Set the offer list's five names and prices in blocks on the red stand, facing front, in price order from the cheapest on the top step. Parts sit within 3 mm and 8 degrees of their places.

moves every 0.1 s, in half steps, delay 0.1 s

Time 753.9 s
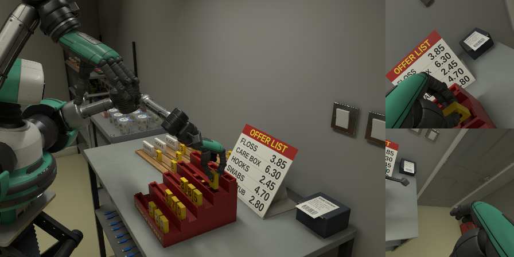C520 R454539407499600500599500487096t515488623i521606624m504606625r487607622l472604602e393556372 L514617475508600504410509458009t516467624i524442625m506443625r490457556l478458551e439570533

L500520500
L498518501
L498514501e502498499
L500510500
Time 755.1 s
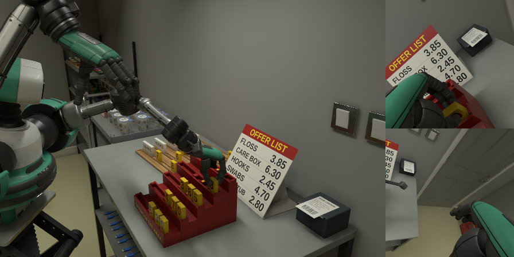C520 R454539407499600500599500487096t515488623i521606624m504606625r487607622l472604602e392556372 L513622475508600504410508458013t516469625i524441625m506441625r490457556l478458551e439571533

L500496500t500502500i500497500m500498500
L500484500t500505500i500494500m500494500r500501501l500501501
L500472500t500508500i500491500m500490500r501503503l500500503
L498462501m500491500r500502506l501502505
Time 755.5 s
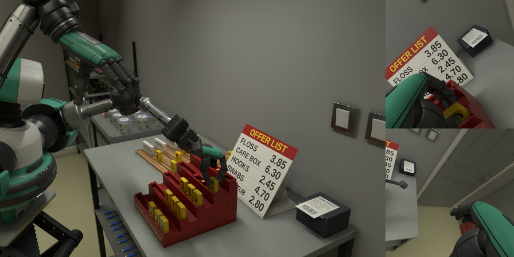C520 R454539407499600500599501487096t515488623i521606624m504606625r487607622l472604602e392556372 L514619475508600504410508458024t515473625i524434625m506435625r490459557l478459552e439570533

L496460506l500501503
L492470521r500500503l501502503
L485482538r500500502l501501503
L475490560500498500500r500500502l501501503e487484566
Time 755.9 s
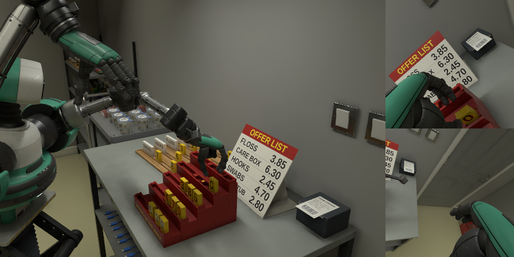C520 R454540407499600500599501487096t515488623i521606624m504606625r487607622l472604602e392556372 L512613479508600504410509458032t515477625i524430625m506430625r490460562l479461557e438568538

L467496580r500500502e482486584
L462496593499496503500r500500502l500500502e474488594
L461494600499494503500r500500502
L457496602499494503500
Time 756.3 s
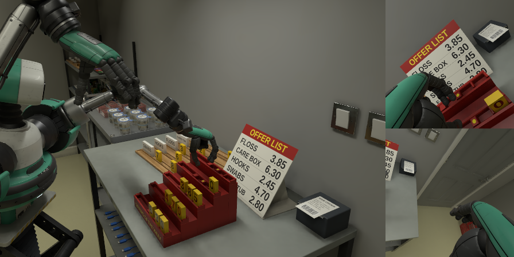C520 R454540407499600500599501487096t515488623i521606624m504606625r487607622l472604602e393556372 L504612497507600503411508455032t515477625i524430625m506430625r490460565l479461560e433565557

L457496602497494504500
L459498601497494504500e451508589
L460502603500494504500
L459508601500494504500
